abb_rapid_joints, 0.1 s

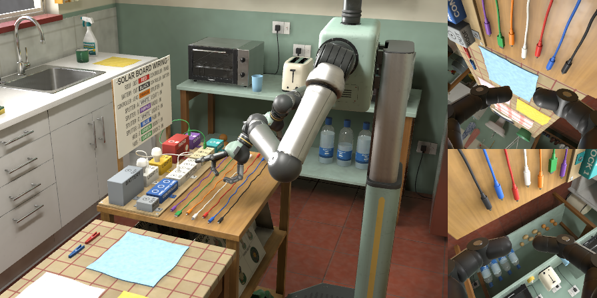R joints 19 44 -67 130 -1 -116 79, 379 -229 134, 37 -51 -78, 87 -11 49, 20, tips 0 -20 129, 23 103 129, 0 18 131, -23 100 132. L joints 17 41 -57 125 -10 -107 68, 438 237 128, 45 46 -77, -88 8 -46, 20, tips 0 20 129, 23 -103 129, 0 -17 131, -23 -98 133. Torso joints 852. Base. Camera -101 1899 947, 28 -88 -37, -95 -30 1
T_ROB_R: MoveAbsJ [19.1,43.8,-67.4,130.1,-0.5,-115.6,79.0], vmax, fine, tool0;
T_ROB_R: g_MoveTo 19.7;
T_ROB_R: Set_thumb [0.0,-19.7,129.3];
T_ROB_R: Set_index [23.0,102.8,128.7];
T_ROB_R: Set_middle [0.0,17.7,130.7];
T_ROB_R: Set_ring [-23.0,99.7,131.8];
T_ROB_L: MoveAbsJ [16.6,41.4,-56.7,124.7,-10.3,-107.1,68.4], vmax, fine, tool0;
T_ROB_L: g_MoveTo 19.6;
T_ROB_L: Set_thumb [0.0,19.8,128.9];
T_ROB_L: Set_index [23.0,-102.6,128.9];
T_ROB_L: Set_middle [0.0,-17.5,130.8];
T_ROB_L: Set_ring [-23.0,-98.3,132.9];
Set_torso [851.7];
Set_base [0.0,0.0,0.0];

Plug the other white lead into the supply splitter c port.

T_ROB_R: MoveAbsJ [18.9,44.3,-67.2,130.2,-0.3,-115.0,78.9], vmax, fine, tool0;
T_ROB_R: g_MoveTo 19.3;
T_ROB_R: Set_thumb [0.0,-19.5,129.5];
T_ROB_R: Set_index [23.0,103.0,128.4];
T_ROB_R: Set_middle [0.0,18.0,130.8];
T_ROB_R: Set_ring [-23.0,103.7,127.8];
T_ROB_L: MoveAbsJ [16.8,40.9,-56.9,124.6,-10.4,-107.6,68.5], vmax, fine, tool0;
T_ROB_L: g_MoveTo 20.1;
T_ROB_L: Set_thumb [0.0,20.2,129.2];
T_ROB_L: Set_index [23.0,-103.1,129.6];
T_ROB_L: Set_middle [0.0,-18.4,131.2];
T_ROB_L: Set_ring [-23.0,-102.2,129.2];
Set_base [-2.4,30.0,1.8];
